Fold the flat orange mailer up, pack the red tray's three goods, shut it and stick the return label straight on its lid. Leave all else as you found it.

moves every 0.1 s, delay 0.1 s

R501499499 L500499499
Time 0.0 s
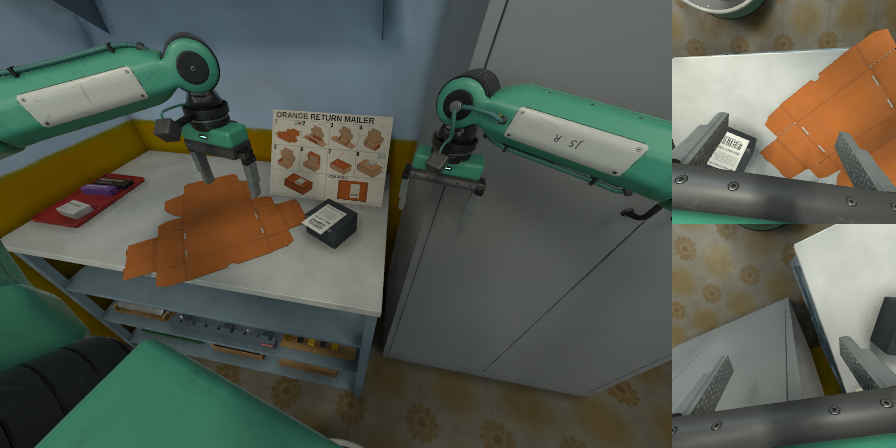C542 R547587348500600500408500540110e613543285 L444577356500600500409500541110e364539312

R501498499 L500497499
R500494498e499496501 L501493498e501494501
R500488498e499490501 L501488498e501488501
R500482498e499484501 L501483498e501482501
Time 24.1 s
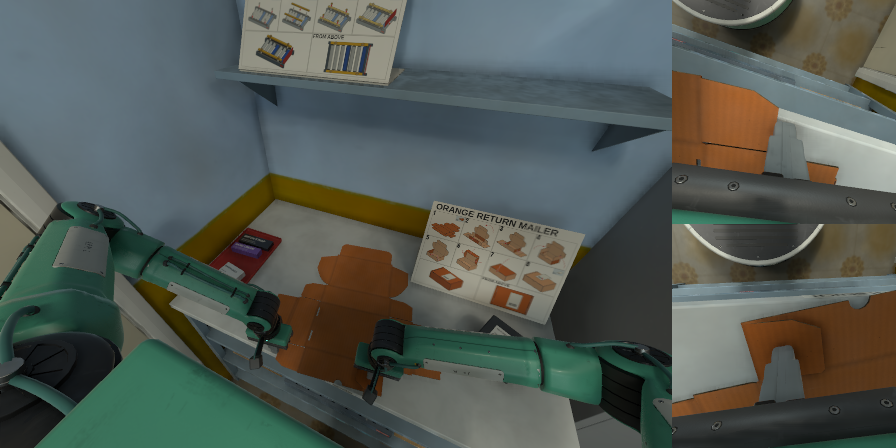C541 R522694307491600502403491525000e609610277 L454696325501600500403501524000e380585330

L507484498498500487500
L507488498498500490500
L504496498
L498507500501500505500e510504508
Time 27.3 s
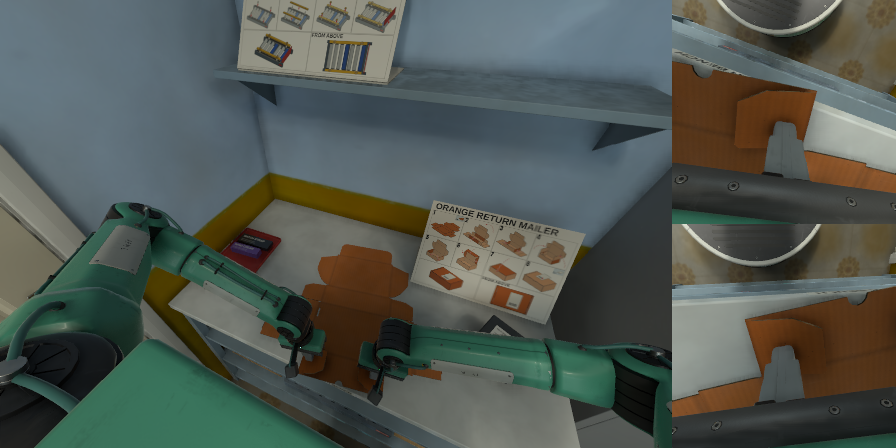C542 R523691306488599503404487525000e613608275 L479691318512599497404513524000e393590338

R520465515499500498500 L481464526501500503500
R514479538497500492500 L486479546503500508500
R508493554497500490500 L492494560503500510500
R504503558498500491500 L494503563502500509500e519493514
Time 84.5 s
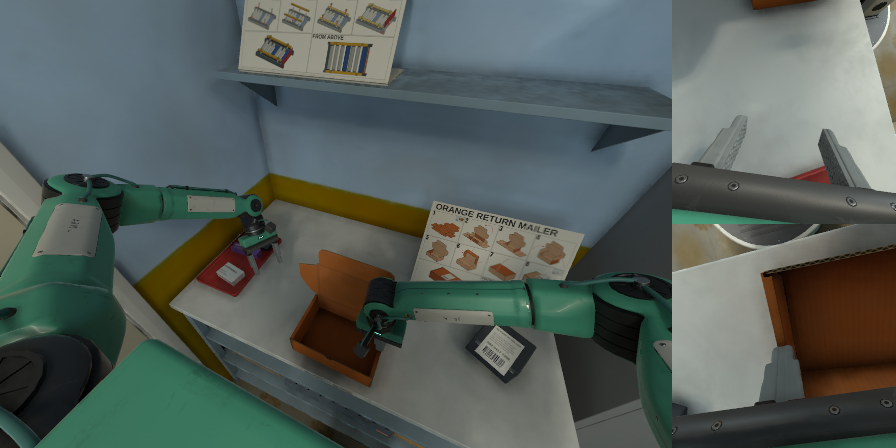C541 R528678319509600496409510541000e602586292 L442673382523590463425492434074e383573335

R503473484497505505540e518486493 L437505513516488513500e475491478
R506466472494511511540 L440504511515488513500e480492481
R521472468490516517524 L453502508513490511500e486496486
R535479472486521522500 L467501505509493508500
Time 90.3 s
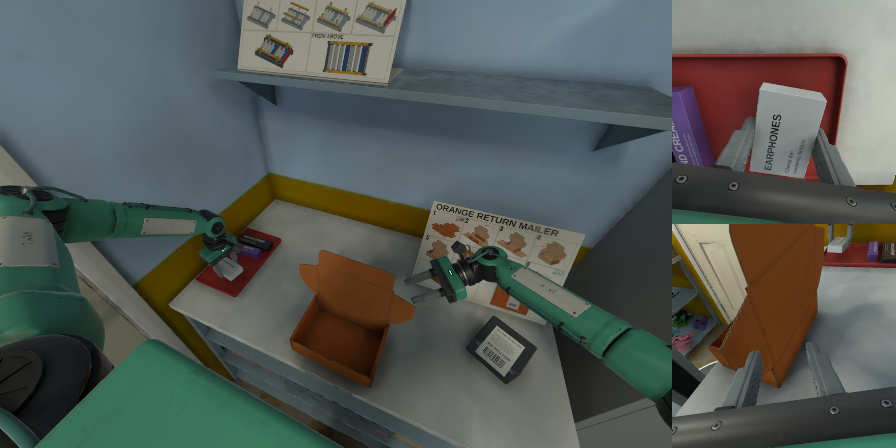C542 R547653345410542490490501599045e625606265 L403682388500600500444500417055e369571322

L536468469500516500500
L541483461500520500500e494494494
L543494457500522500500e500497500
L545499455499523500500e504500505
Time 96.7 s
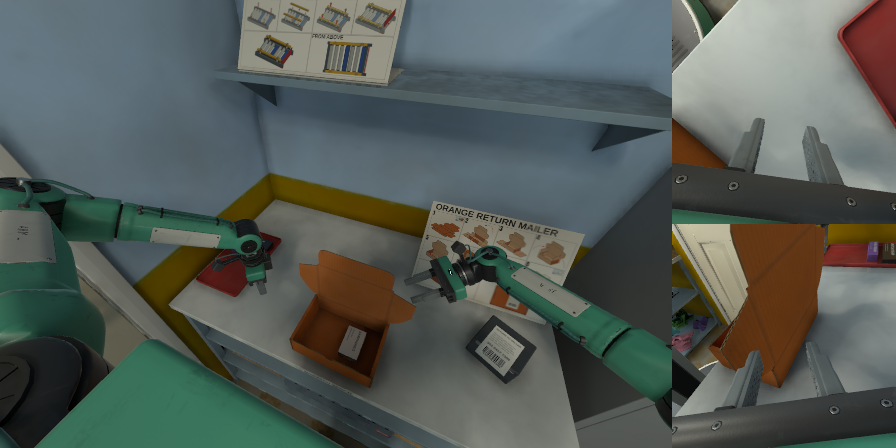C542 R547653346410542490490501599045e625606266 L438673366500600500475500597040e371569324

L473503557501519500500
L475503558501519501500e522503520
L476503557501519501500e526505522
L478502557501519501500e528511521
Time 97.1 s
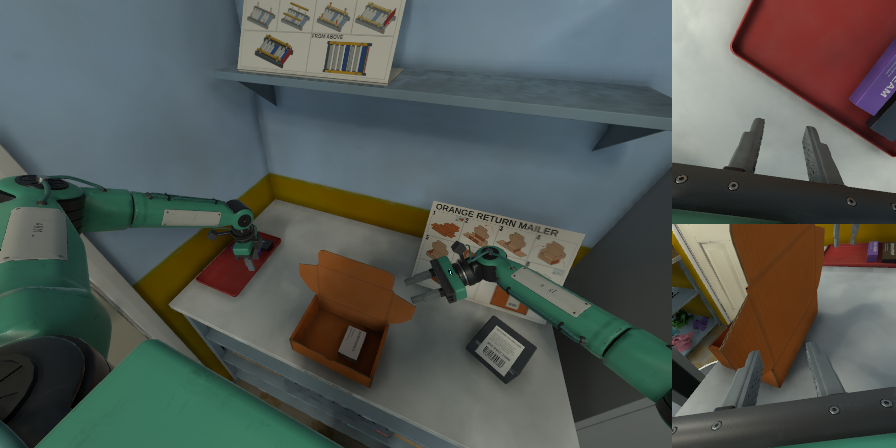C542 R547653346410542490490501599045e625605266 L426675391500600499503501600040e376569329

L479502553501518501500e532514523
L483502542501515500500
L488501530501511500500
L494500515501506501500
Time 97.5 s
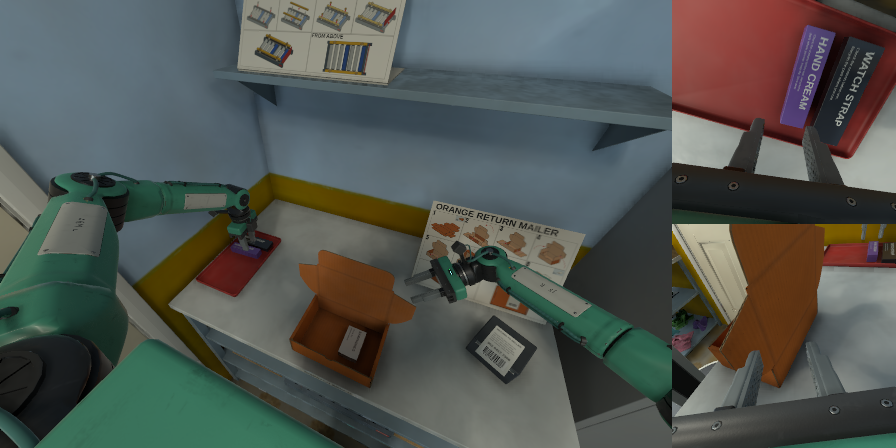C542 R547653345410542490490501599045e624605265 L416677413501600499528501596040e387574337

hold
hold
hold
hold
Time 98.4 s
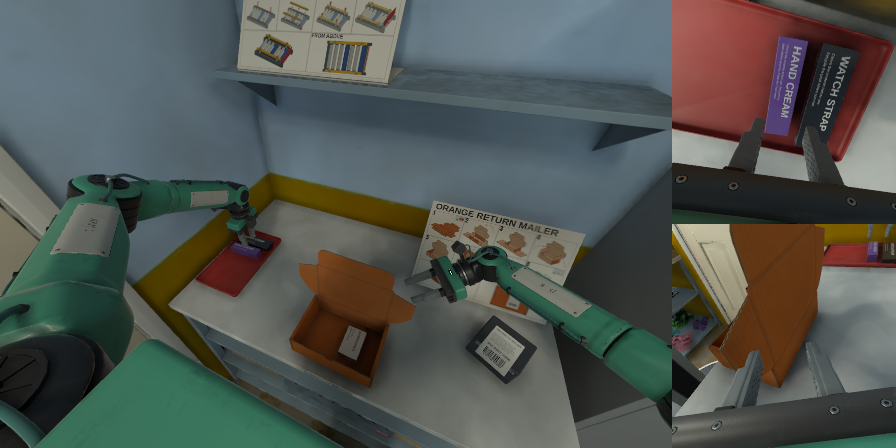C542 R547653345410542490490501599045e624605265 L415677417500600500533500594040e390576339

L501506497500500500504
L502514496
L502521495
L502523495
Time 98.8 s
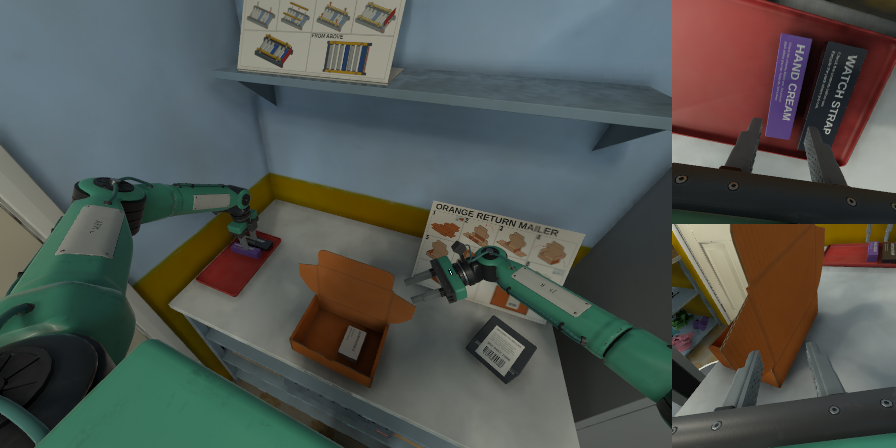C542 R547653346410542490490501599045e624605265 L415682416500600500533500594044e391578339

L501521496
L501515498
L501507498
L500501499
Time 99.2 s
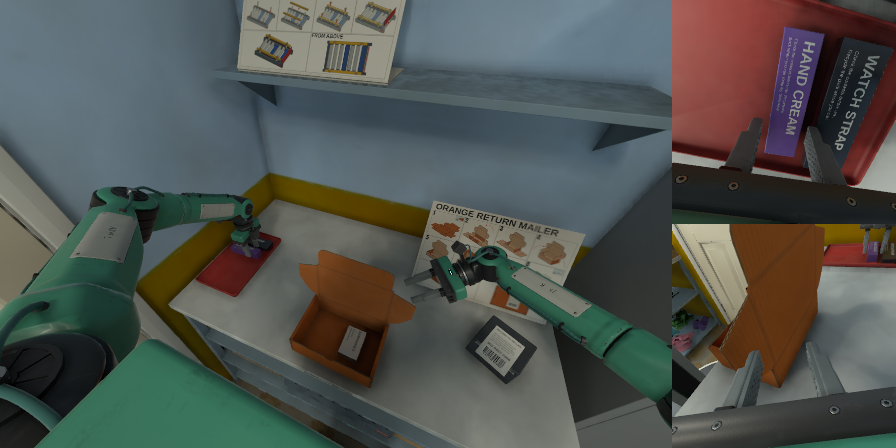C542 R547653345410542490490501599045e624605265 L416690415500600500533500594044e394583340

hold
hold
L501498498500500500497
hold
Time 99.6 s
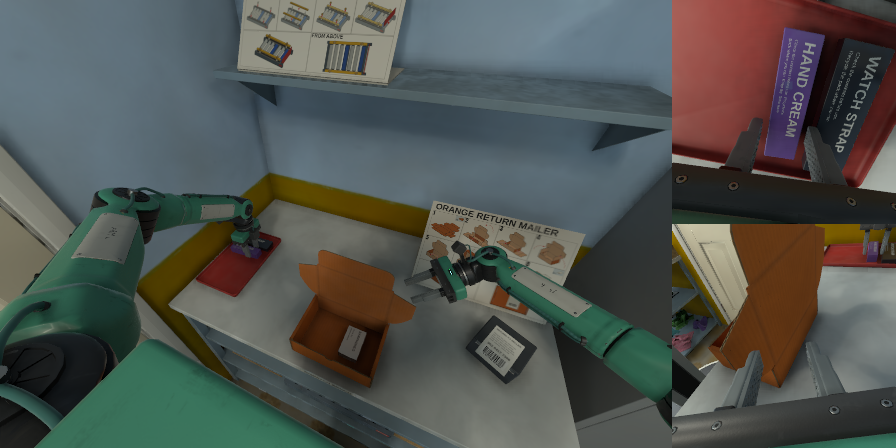C542 R547653345410542490490501599045e624605265 L415691415500600500533500594044e394584340

L501498499501500500497
hold
L500498498500500500497
hold
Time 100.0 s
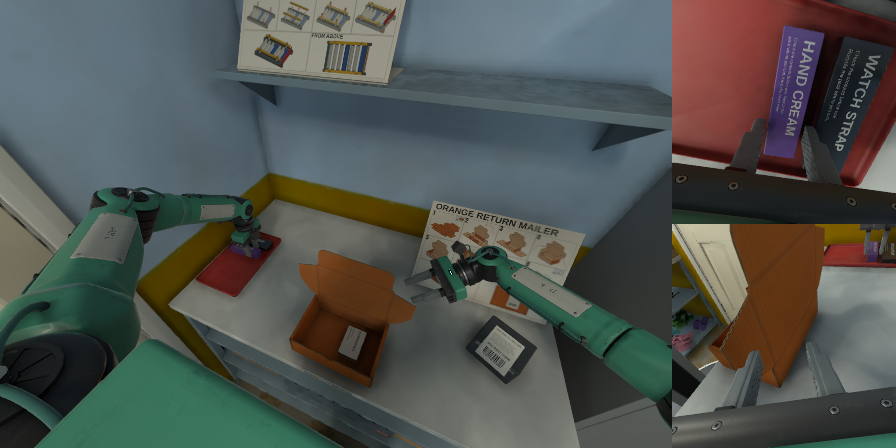C542 R547653346410542490490501599045e624605265 L416691415500600500533500594035e394583340

L500498499500500500497
hold
L501499498500500500497
Le505500502
hold
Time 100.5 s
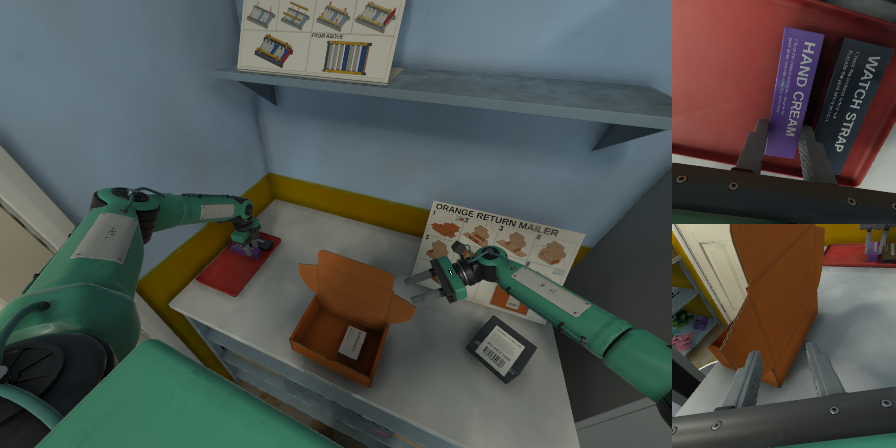C542 R547653346410542490490501599045e624605265 L416690415500600500533500594032e394584340

hold
hold
L500487498
L502473497
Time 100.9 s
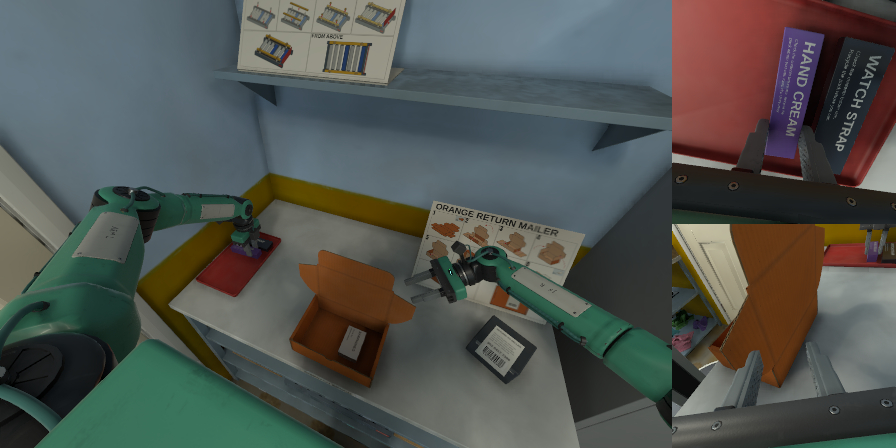C542 R547653346410542490490501599045e624605265 L416691415500600500533500594031e394583340

L506457493500497500500
L513450484500493500500e480470491
L518457469500488500500e477471488
L522471455500484500500
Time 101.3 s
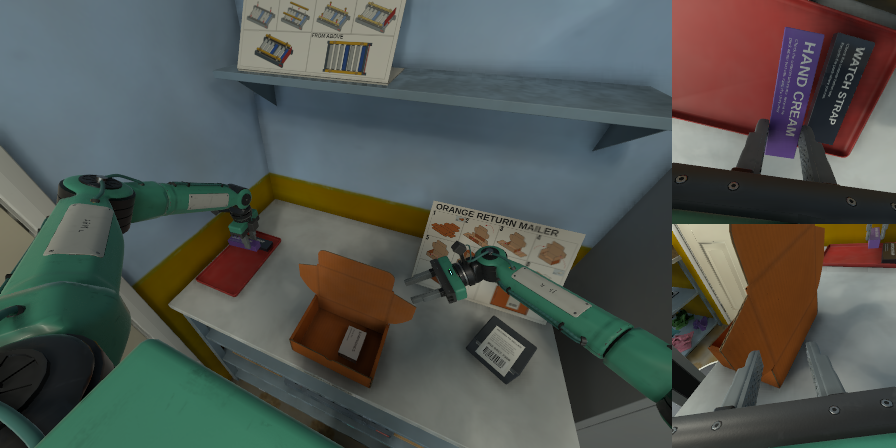C542 R547653345410542490490501599045e625605265 L418675412500600500529500596031e386573337

L524485445500482500500
L523494441500482499500
L523499439499481499500
L524500439499481500500
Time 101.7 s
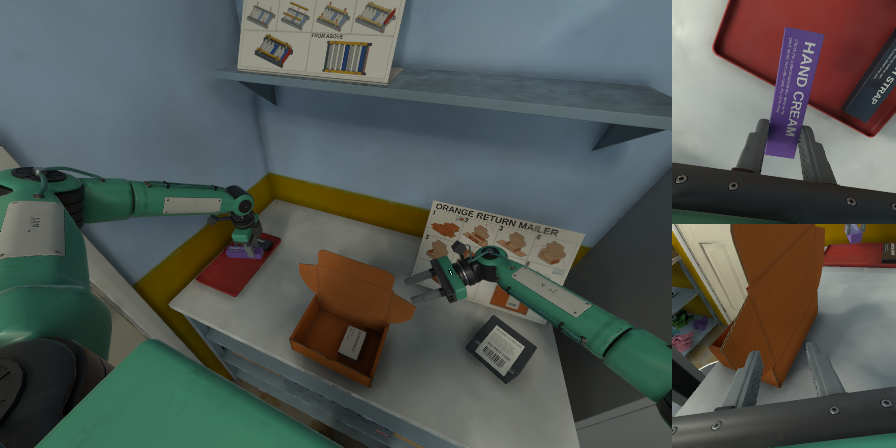C542 R547653346410542490490501599045e624605265 L428667391500600501504499600031e374567328

L527500439499480500500e493499493
L531500442499479500500e498500498
L538500447500477499500e507501507
L544500453500476500500
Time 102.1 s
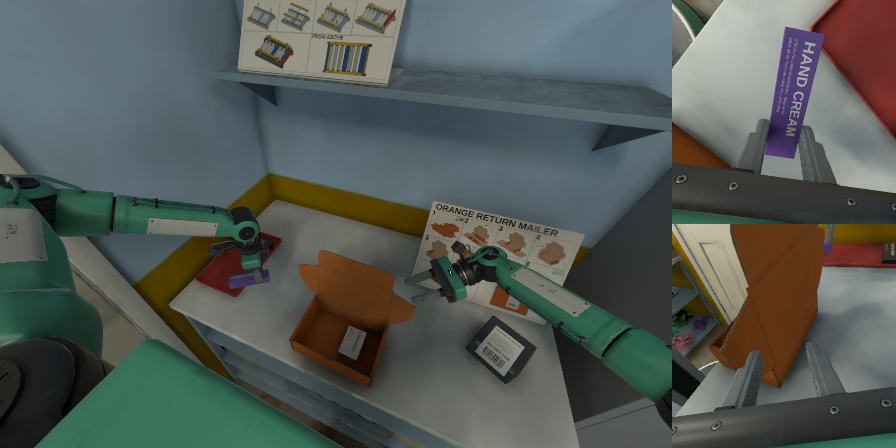C542 R547653346410542490490501599045e624606266 L439667366500600501474499597031e370567323

L550499462499475500500
L555499467499474500500
L558499475500473500500e544507534
L561499481500473499500e551509534
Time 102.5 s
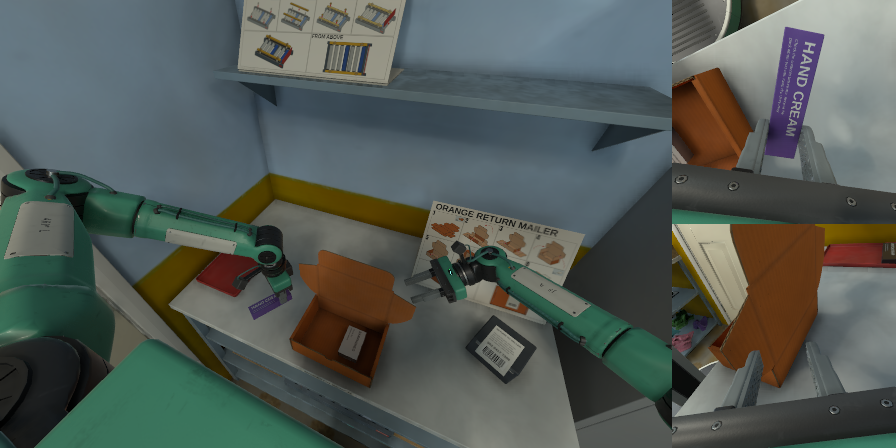C542 R547653346410542490490501599045e624606266 L460667349499600500441499581031e379569332

L562499485500474499500e555509532
L558499489500476500500
L548498491500481500500
L533499493500486500500
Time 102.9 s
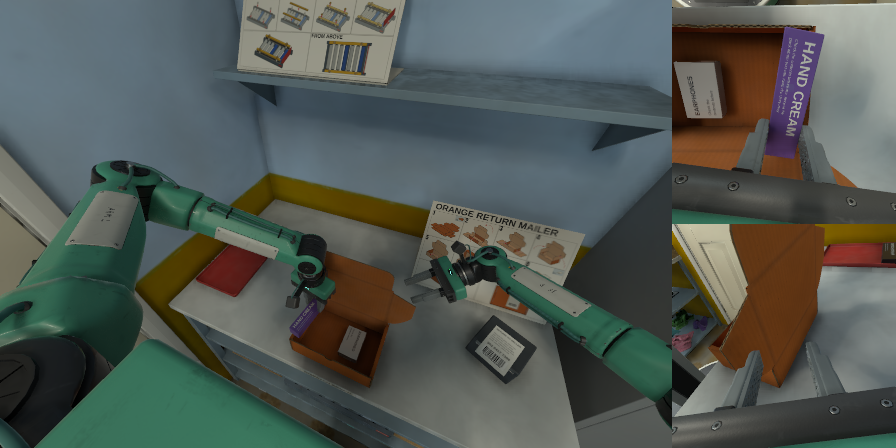C542 R547653346410542490490501599045e624605265 L483667343500600500417500556031e401572346

L516499496500492499500
L504499498
hold
hold
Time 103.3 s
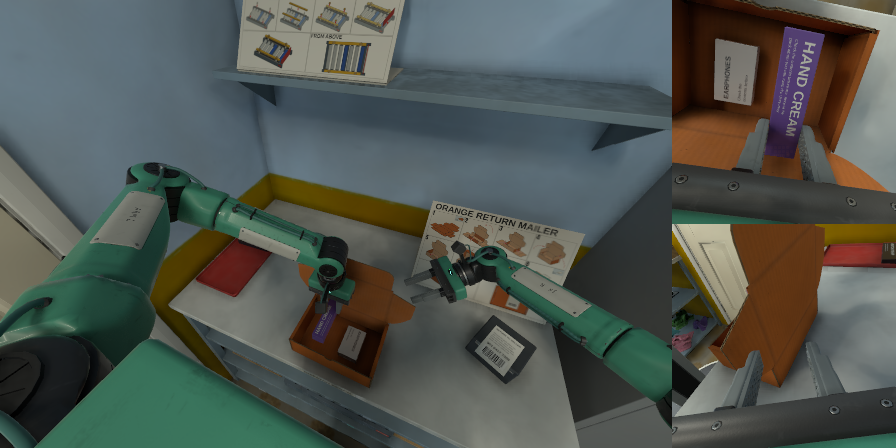C542 R547653346410542490490501599045e624605265 L495667341500600500409500541031e409575349

hold
hold
hold
L499499499
hold
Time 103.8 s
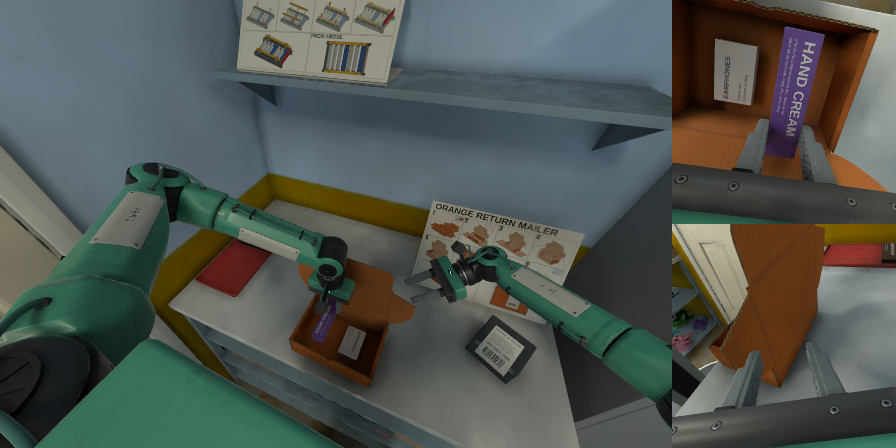C542 R547653346410542490490501599045e624605265 L495667341500600500409500541031e409575349

hold
hold
L499508500
L498518501
L498528502
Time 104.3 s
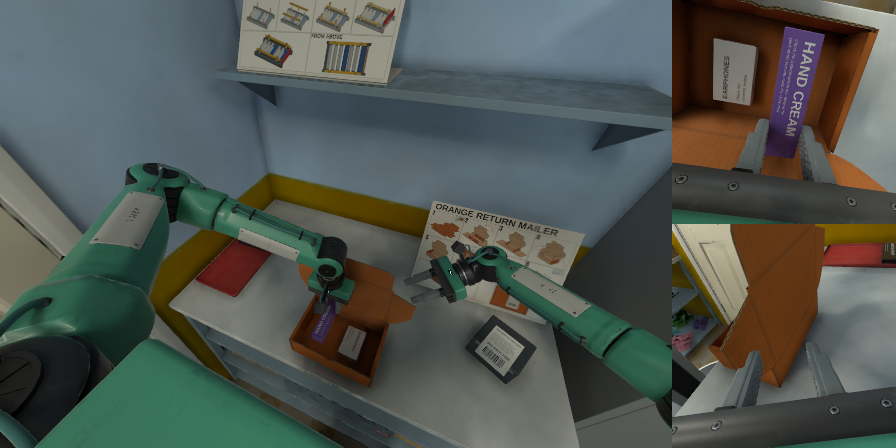C542 R547653346410542490490501599045e624605266 L494669342500600500409500541031e409576348

L498534502e511515501
L499535500
L499531499
L500522499
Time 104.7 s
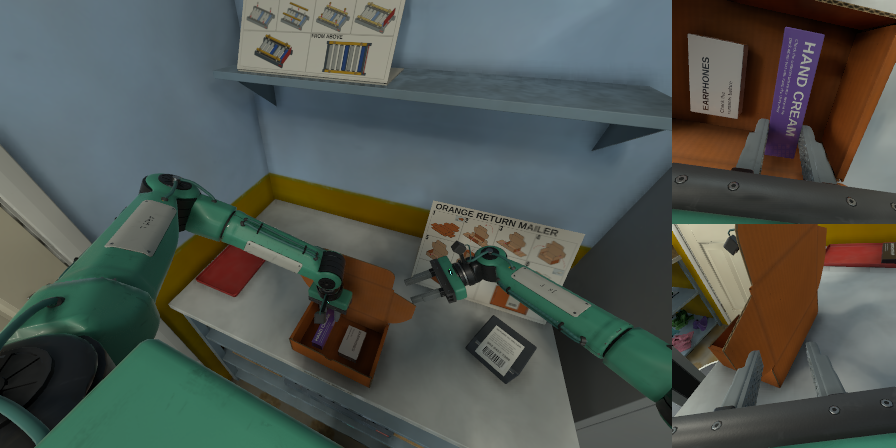C542 R547653346410542490490501599045e624605265 L494683342500600500409500541031e412582348

L500514499
L500507499
L500501499500501500515
hold
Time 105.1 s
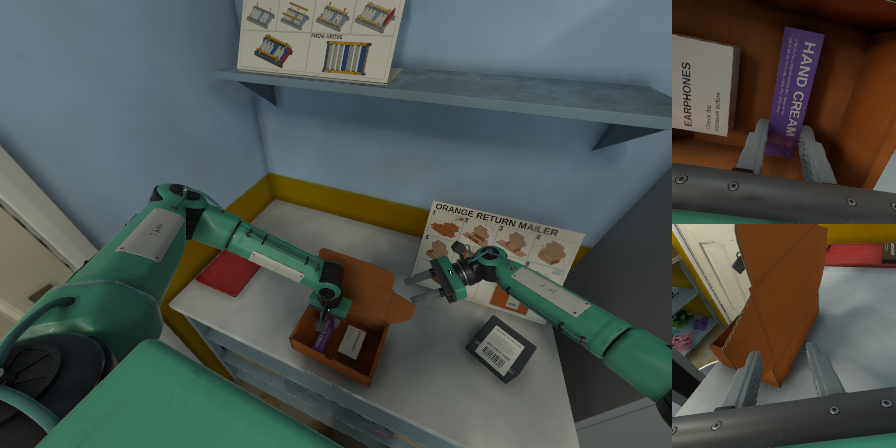C542 R547653346410542490490501599045e624605265 L494690342500600500409500541031e414587348

hold
hold
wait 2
L500487499
L499473499501499500517
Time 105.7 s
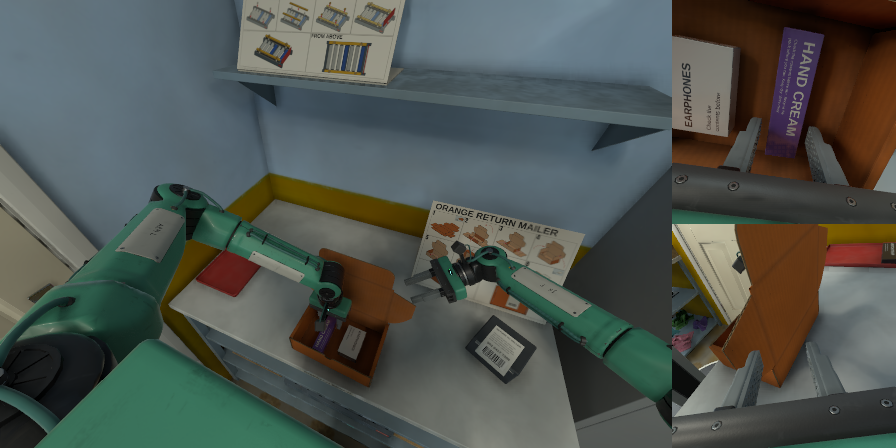C542 R547653346410542490490501599045e624605265 L494690342500600500409500542046e414587348

L496461500501498500500e490478501
L489458501501495501500
L470468505502487502500
L449484508504479502500
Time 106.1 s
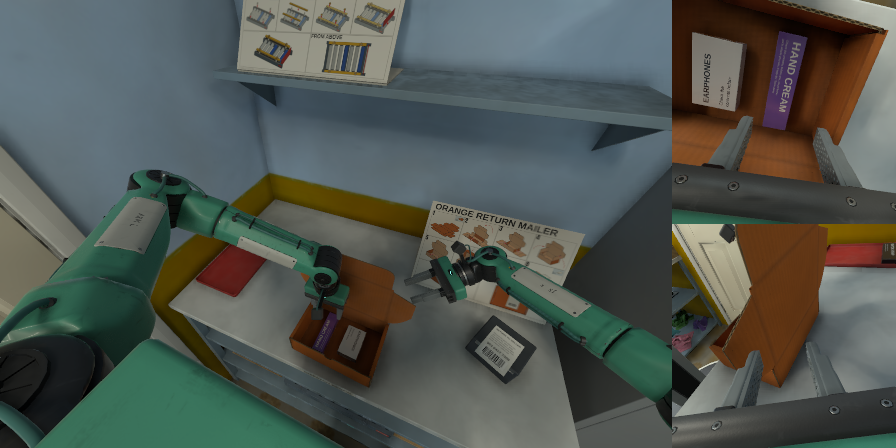C542 R547653346410542490490501599045e624605266 L490674343500600502407499536063e408578348

L438494510506475502500e448491476
L437499511506474502500e454492474
L438500516506473503500
L440500521506472503500
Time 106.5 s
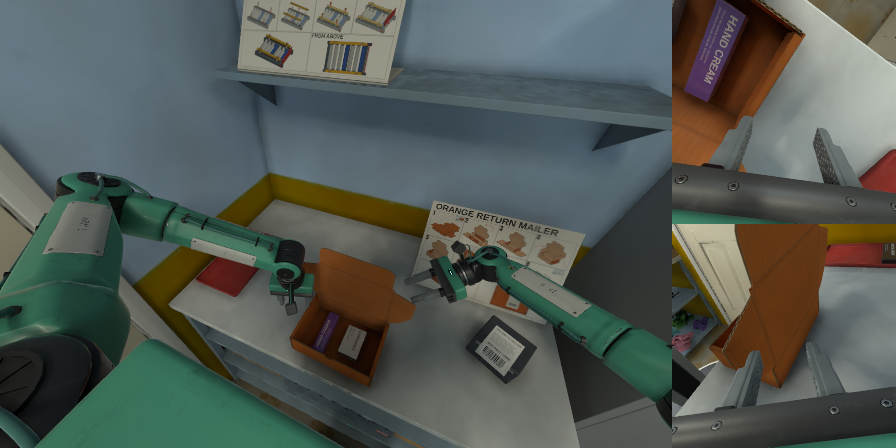C542 R547653346410542490490501599045e624606265 L464672348495599509400495499063e387574338

L445500529506473503500
L450501537506474503500
L457502546506476503500e493496494
L464502553506477503500
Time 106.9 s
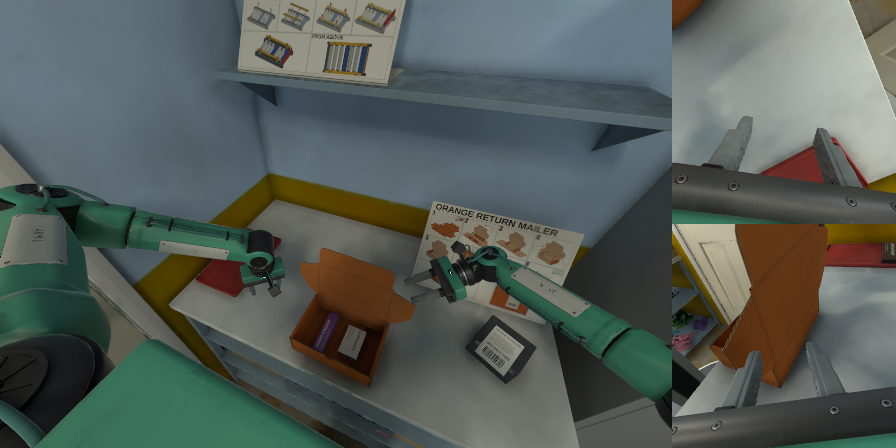C542 R547653346410542490490501599045e624606266 L441672363486598513409493459063e373573327

L473501557505479502500
L478501558505481502500
L480501559505482502500
L480502560505482502500e527505521
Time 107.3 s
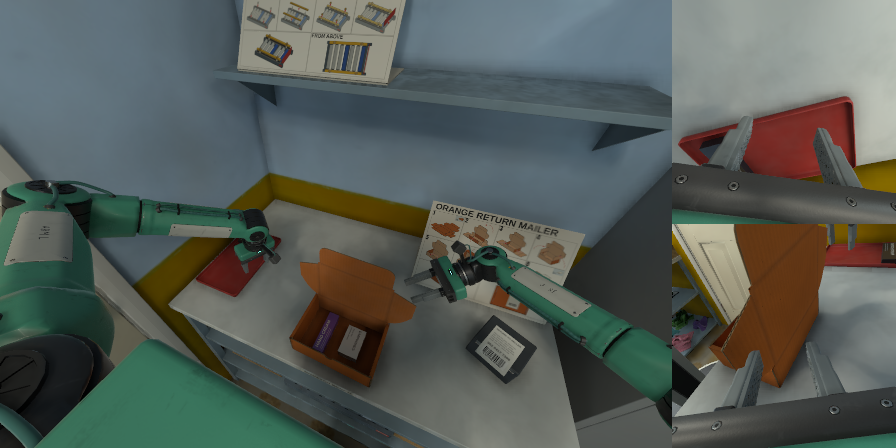C542 R547653346410542490490501599045e624605266 L429674388479597514426494433063e375573329

L481502559505482502500e531506523
L481501559505482502500e535511524
L481501558505483502500e539515524
L483500555505484502500e543515522
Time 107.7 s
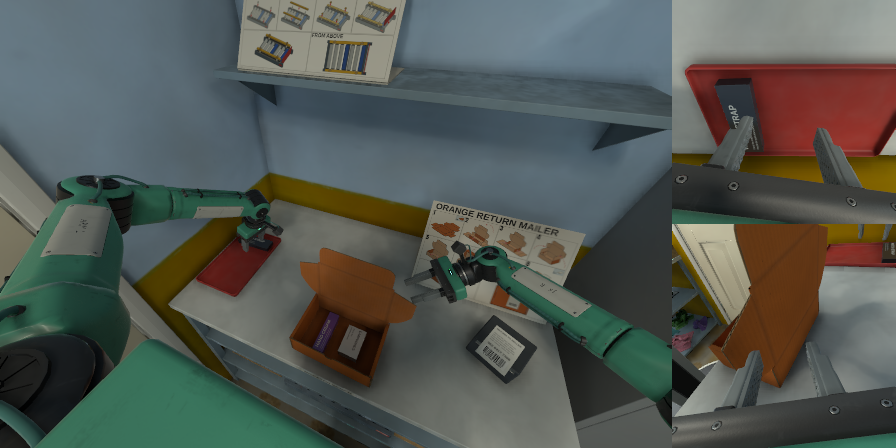C542 R547653346410542490490501599045e624605265 L421675411473595513445496416063e387575337

L487500544504487502500
L491499531503490502500
L496499515502495501500
R500499498
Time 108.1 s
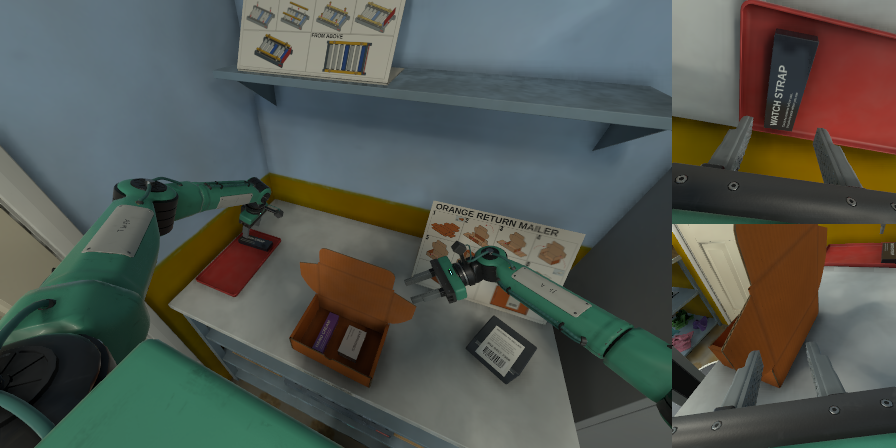C542 R547653345410542490490501599045e624605265 L414676430468594511464499407063e402581344

hold
hold
L501499499
hold
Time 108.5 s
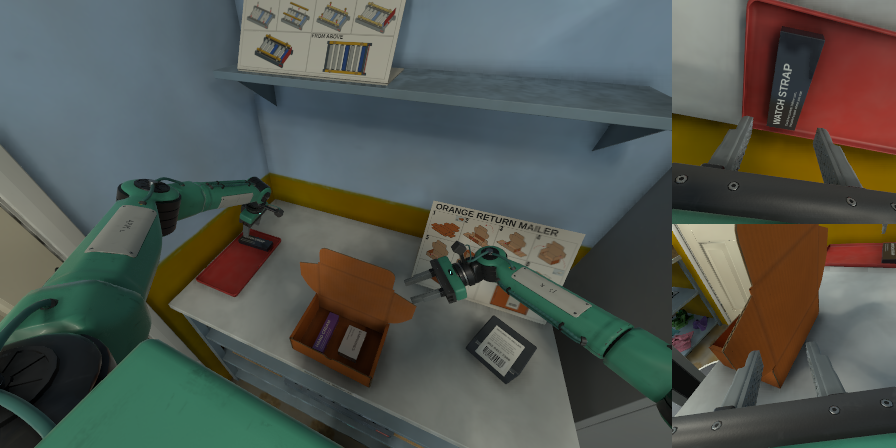C542 R547653345410542490490501599045e624605265 L414676431468594512465500406063e404582345

L501505498
L501516497
L500525496
L500528496
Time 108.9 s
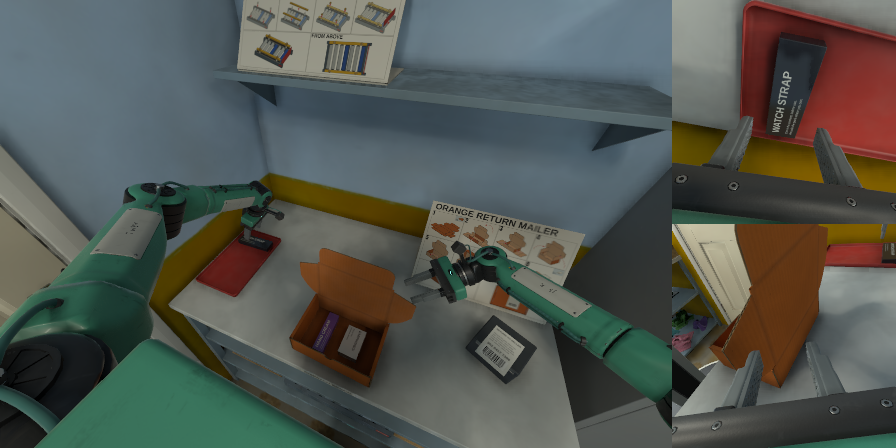C542 R547653345410542490490501599045e624605265 L414681431468594512465500406063e405584345

L501527497501501500500
L501522498
L501514498
L500505498
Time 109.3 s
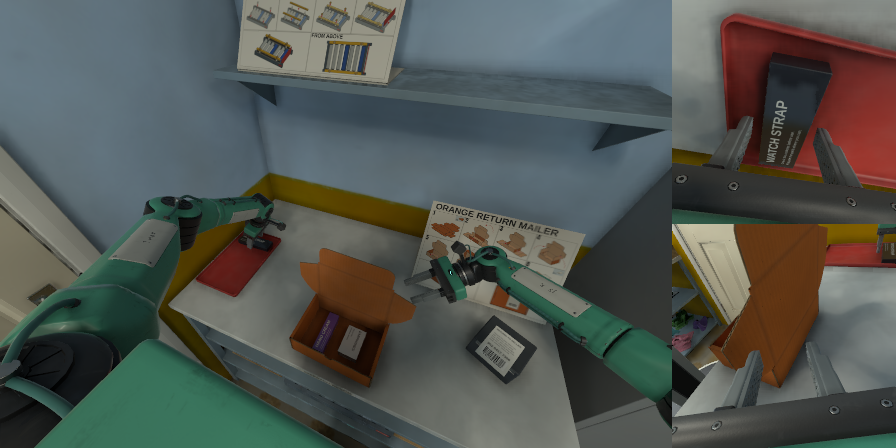C542 R547653345410542490490501599045e624605265 L414693430468594512464500407063e410592345

hold
hold
L501498499500500500497
hold
L501498498
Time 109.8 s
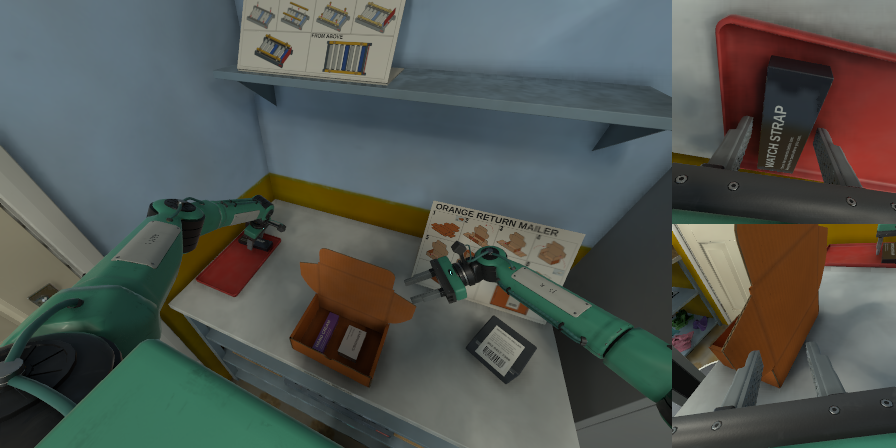C542 R547653345410542490490501599045e624605265 L414694430468594512464500407062e411594345

L500498498500500501497
hold
L500498498500500500497
hold
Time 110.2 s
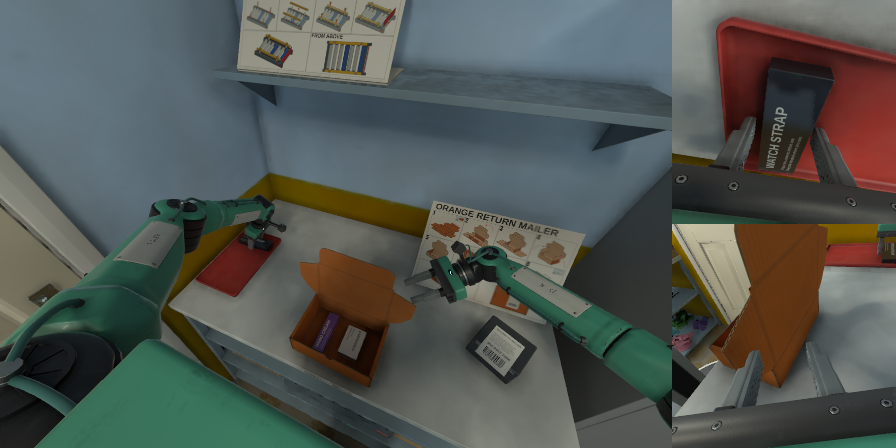C542 R547653345410542490490501599045e624605265 L414694430468594512464500407057e412594345

L500498498500500500497
hold
L501498498501500500497
hold
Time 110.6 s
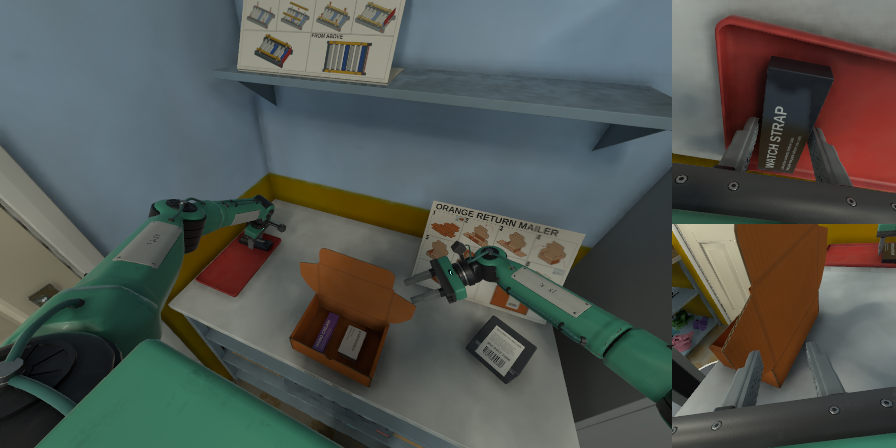C542 R547653345410542490490501599045e624605265 L414694430468594512464500407051e412594345

L500497498500500500497
hold
L501498499500500500497
hold
